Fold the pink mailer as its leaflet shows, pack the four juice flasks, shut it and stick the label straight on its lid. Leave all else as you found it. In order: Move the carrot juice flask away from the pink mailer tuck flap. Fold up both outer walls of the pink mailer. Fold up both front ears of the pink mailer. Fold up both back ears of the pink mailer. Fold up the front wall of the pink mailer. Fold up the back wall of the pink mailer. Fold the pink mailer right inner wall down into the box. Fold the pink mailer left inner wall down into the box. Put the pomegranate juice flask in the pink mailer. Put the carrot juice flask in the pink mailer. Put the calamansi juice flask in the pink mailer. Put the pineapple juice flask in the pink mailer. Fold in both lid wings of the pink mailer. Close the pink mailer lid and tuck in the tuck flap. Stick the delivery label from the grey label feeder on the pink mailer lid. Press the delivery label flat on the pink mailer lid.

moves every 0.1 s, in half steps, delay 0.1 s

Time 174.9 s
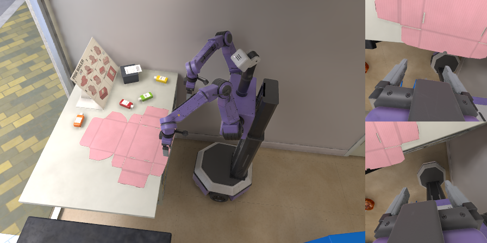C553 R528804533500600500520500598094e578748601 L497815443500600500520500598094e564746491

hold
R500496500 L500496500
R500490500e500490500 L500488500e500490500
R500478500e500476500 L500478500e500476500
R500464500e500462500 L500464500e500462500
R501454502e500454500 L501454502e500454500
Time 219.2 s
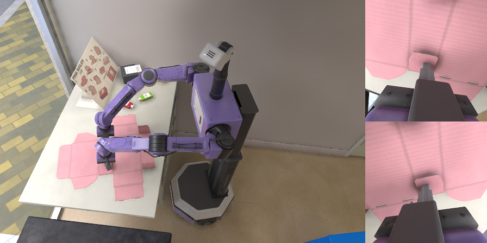C553 R404843470491600498402491483000e467759524 L412844426491600498598509518000e488749406

R506426542 L529422453
R525438521 L548432463
R553456482 L578450487500500497500e541414458
R577474449500500497513 L603468508501500494514
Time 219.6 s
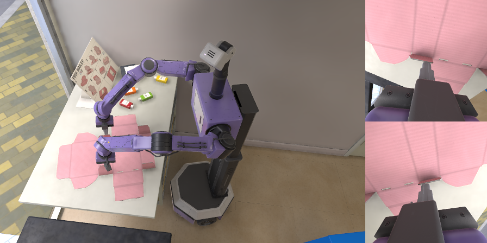C553 R405830477491600498402491483000e467749533 L416830419490600498598510518000e492735399

R595494427502500496500 L622484521
R601510421502500493519e503486466 L630494525502500493520
R601526421502498490500e502500459 L633500525501500492500
R597534425503498487539e501512455 L633500525502500490520
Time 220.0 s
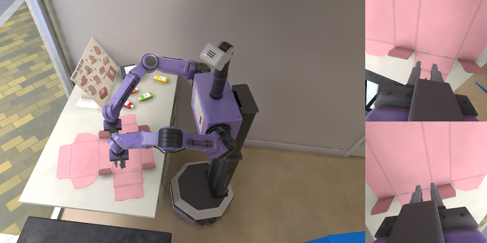C553 R422828464493600499402493483025e469743529 L439826421493600499598507518034e503717394

R580540439501500489500 L630502525501500492500
R557540456501500492539 L624502522501500492519
R532534476 L601506518501500492500
R514526489 L574508514501500494519
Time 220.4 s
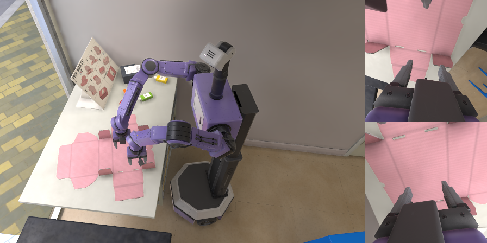C553 R434835455499600500402499483093e469745524 L459826425497600500598503518073e509710395

R502518499 L540512508
R498516501 L517514504500500497500
R498510501 L503514500
L500510500
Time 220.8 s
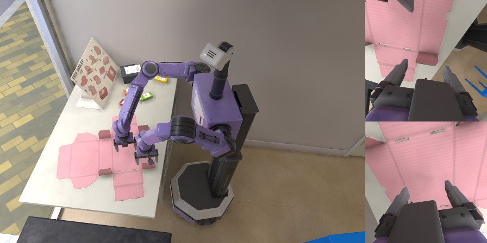C553 R436839453500600500402500482094e469747522 L469827427499600500598501518092e511707396

L500506500
hold
hold
R500500500
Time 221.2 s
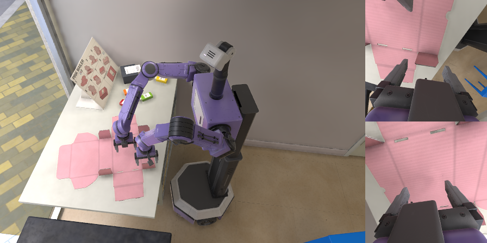C553 R436839453500600500402500482094e469747522 L469829427500600500598500518092e510708396

hold
hold
R501510502 L500508500
R500522503 L500520500
R499538506 L498536501
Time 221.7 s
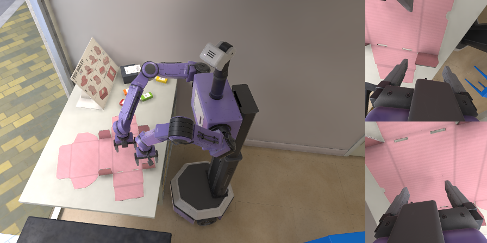C553 R436841454500600500402500482094e469748521 L469830427500600500598500518092e510709397

R497546505 L497550503
R498546504 L495556504
R498538504 L495552504
R501536502 L497538503
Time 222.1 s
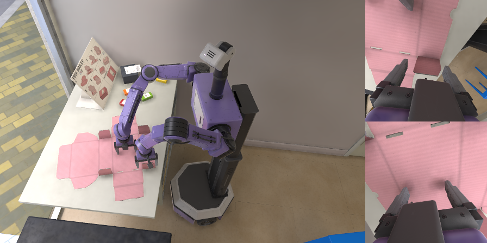C553 R436848454500600500402500482094e468752520 L468838427500600500598500518092e505712399

R503534500 L496520501
R502532499 L492506499
R502536499 L485500497
R502538499 L478492495
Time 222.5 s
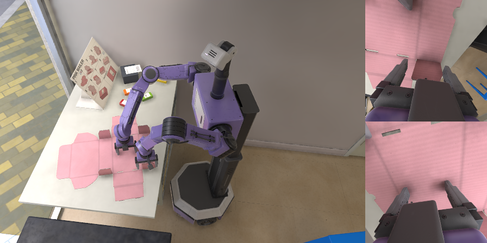C553 R436850454500600500402500482094e468754519 L467842428499600500598501518092e502716401

Re499522498 L472482495
L465470492
L458464490
L450464490
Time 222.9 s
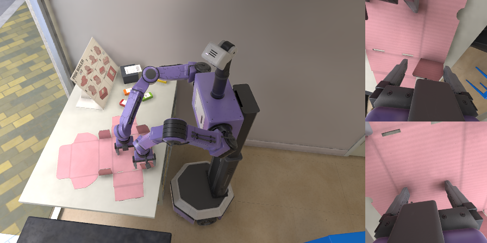C553 R436850454500600500402500482094e468755519 L464838427500600500598500518093e503715399

L444466489
L434474487
L432482486e494516484
L430492485
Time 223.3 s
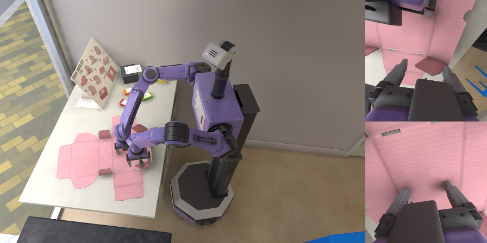C553 R436850454500600500402500482094e468755519 L457831426501600500598499518093e504715396

L429498483
L429508483
R502536499 L432518486
R502530499 L439526489
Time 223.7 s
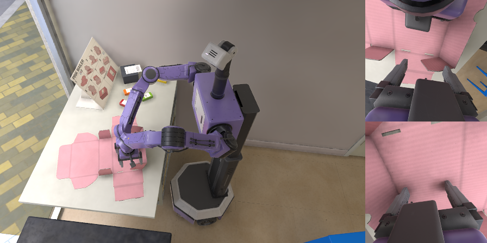C553 R436850454500600500402500482094e468755520 L446829424501600500598499518092e501720393

R502520499 L450530490
R502490499 L465526492
R502454499 L481522495
R502412499e502446522
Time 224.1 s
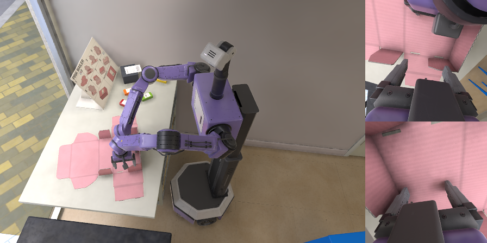C553 R436848454500600500402500482094e468752520 L438832423502600500598498518093e498726394

R504388502500500500500e505436525
R519394505e507436530
R538414505502500496500
R563454510501500492500
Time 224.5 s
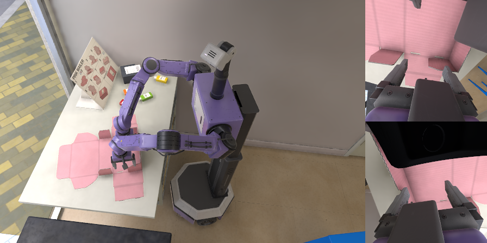C553 R438830455500600500402500482094e469743524 L439832423502600500598498518092e498726394

R574496514503500487500
R556546511
R522580505502500493500
R490594498e488558479
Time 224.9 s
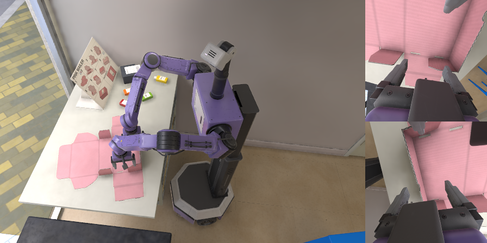C553 R449831457505600501402505482094e470738528 L439832423502600500598498518092e497726394

R471588493e489564478
R468568493e492558481
R473552496
R483540496
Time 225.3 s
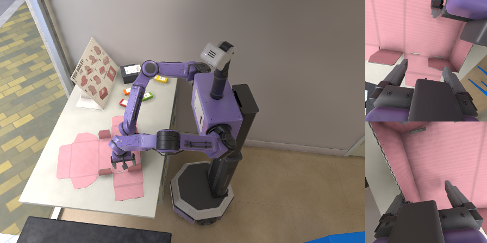C553 R446845456506600501402506482094e468748524 L439832423502600500598498518092e497726394

R490536498
R493536498 L496506498
R496538501 L493496498
R496540501 L483480496
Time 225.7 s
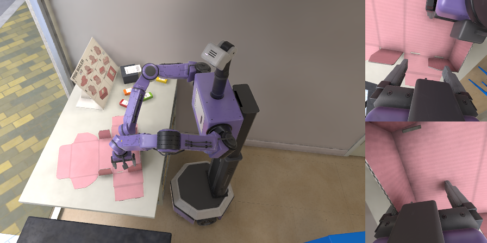C553 R444849456504600500402504482093e468752522 L439832423501600500598499518091e497726394

L465466492499500506500
R496538501 L433470485499500508500
L404482481497500513500
L383496478497500515500
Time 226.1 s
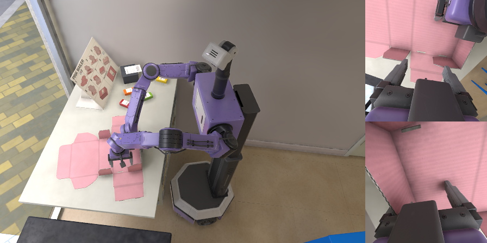C553 R444850456501600500402500482093e468751522 L433826422496600499598504518092e498724395

L377502477497500515500
L398510480497500513500
L428516485498500510500
L457520492
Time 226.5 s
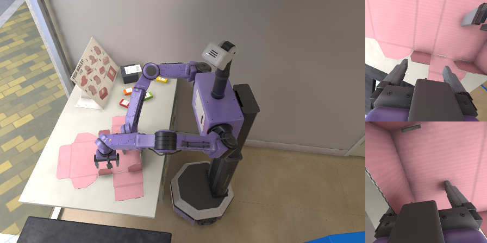C553 R444850456500600500402500482092e468751522 L414825418487599497598513518092e493735399

L476522494
L486522496
L489520496
hold
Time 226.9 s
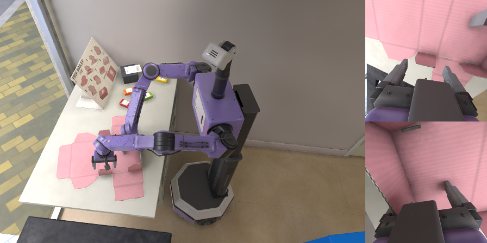C553 R444850456500600500402500482092e468751522 L413827418486599497597515518092e492737399

hold
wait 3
L486510496
L483512496
L482514494
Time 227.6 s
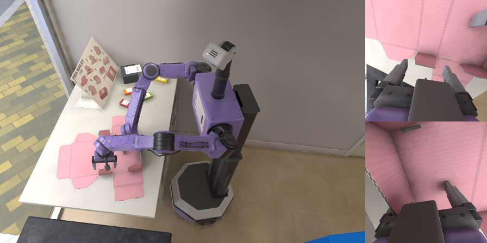C553 R444850456500600500402500482092e468751522 L413828418486599497597515518092e492737400

L482516494
hold
hold
hold
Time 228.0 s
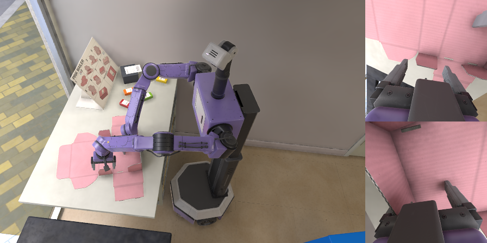C553 R444850456500600500402500482092e468751522 L411829417486599497597515518092e491739400

L489516496
L489528496
L489546496
L489562496502502499500
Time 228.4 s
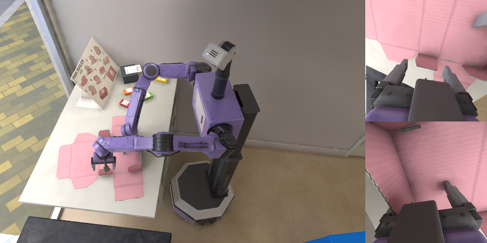C553 R444850456500600500402500482092e468751522 L411831417486599497597515518092e491740400

L489570496
L489570496
L493556498500500497500
L497536497
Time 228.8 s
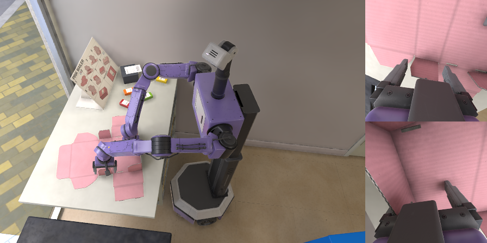C553 R444850456500600500402500482092e468751522 L411841417486599498598514517092e489747401

L503514500
L507500499
L513486500
L517476502501500494500
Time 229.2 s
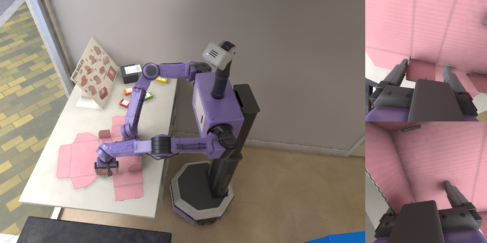C553 R444850456500600500402500482092e468751522 L413842418486599497598514517092e489747401

L524468504502500490500
L534468506504500486500e515460480
L541472505504500483500e515464477
L548478507503500482500
